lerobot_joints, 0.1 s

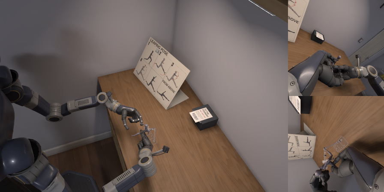R joints 56 43 -64 73 93 -68 82, 568 -156 114, 17 98 7, 39 0 -92, 1, tips 18 34 124, 19 54 126, 6 45 63, -10 43 56, -22 42 51. L joints 3 28 -26 76 77 -46 19, 541 -119 161, -20 -96 -20, -98 21 2, 40, tips 15 -9 125, 15 -84 125, 6 -43 74, -10 -40 66, -22 -39 59. Torso joints 609. Base. Camera 262 -690 1093, 34 58 -74, 86 -52 -1
{"right_j1.pos": 56.2, "right_j2.pos": 43.2, "right_j3.pos": -64.2, "right_j4.pos": 72.7, "right_j5.pos": 93.4, "right_j6.pos": -67.8, "right_j7.pos": 82.5, "right_grip.pos": 1, "right_thumb_x.pos": 17.5, "right_thumb_y.pos": 34.1, "right_thumb_z.pos": 124.1, "right_index_x.pos": 18.7, "right_index_y.pos": 53.8, "right_index_z.pos": 125.6, "right_middle_x.pos": 6.2, "right_middle_y.pos": 45.4, "right_middle_z.pos": 62.8, "right_ring_x.pos": -10.0, "right_ring_y.pos": 43.0, "right_ring_z.pos": 56.2, "right_little_x.pos": -21.9, "right_little_y.pos": 41.7, "right_little_z.pos": 50.7, "left_j1.pos": 2.7, "left_j2.pos": 28.0, "left_j3.pos": -26.4, "left_j4.pos": 75.6, "left_j5.pos": 76.9, "left_j6.pos": -45.8, "left_j7.pos": 19.5, "left_grip.pos": 41, "left_thumb_x.pos": 15.2, "left_thumb_y.pos": -8.9, "left_thumb_z.pos": 124.7, "left_index_x.pos": 14.7, "left_index_y.pos": -83.8, "left_index_z.pos": 125.3, "left_middle_x.pos": 6.1, "left_middle_y.pos": -43.3, "left_middle_z.pos": 74.2, "left_ring_x.pos": -9.7, "left_ring_y.pos": -40.2, "left_ring_z.pos": 65.9, "left_little_x.pos": -21.6, "left_little_y.pos": -38.5, "left_little_z.pos": 59.2, "t1.pos": 609.1, "forward.pos": 0.0, "left.pos": 0.0, "turn_left.pos": 0.0}

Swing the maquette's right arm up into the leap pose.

{"right_j1.pos": 56.2, "right_j2.pos": 43.2, "right_j3.pos": -64.2, "right_j4.pos": 72.7, "right_j5.pos": 93.3, "right_j6.pos": -67.8, "right_j7.pos": 82.5, "right_grip.pos": 0, "right_thumb_x.pos": 20.2, "right_thumb_y.pos": 49.2, "right_thumb_z.pos": 119.1, "right_index_x.pos": 19.0, "right_index_y.pos": 38.7, "right_index_z.pos": 118.7, "right_middle_x.pos": 6.2, "right_middle_y.pos": 45.0, "right_middle_z.pos": 63.1, "right_ring_x.pos": -10.2, "right_ring_y.pos": 42.8, "right_ring_z.pos": 56.0, "right_little_x.pos": -21.4, "right_little_y.pos": 41.2, "right_little_z.pos": 51.0, "left_j1.pos": 3.0, "left_j2.pos": 28.1, "left_j3.pos": -26.2, "left_j4.pos": 75.3, "left_j5.pos": 77.3, "left_j6.pos": -46.2, "left_j7.pos": 19.0, "left_grip.pos": 41, "left_thumb_x.pos": 15.2, "left_thumb_y.pos": -9.0, "left_thumb_z.pos": 124.7, "left_index_x.pos": 15.2, "left_index_y.pos": -83.5, "left_index_z.pos": 125.4, "left_middle_x.pos": 6.1, "left_middle_y.pos": -43.1, "left_middle_z.pos": 74.3, "left_ring_x.pos": -9.6, "left_ring_y.pos": -40.3, "left_ring_z.pos": 66.3, "left_little_x.pos": -21.4, "left_little_y.pos": -38.5, "left_little_z.pos": 59.3, "t1.pos": 609.1, "forward.pos": 0.0, "left.pos": 0.1, "turn_left.pos": 0.0}
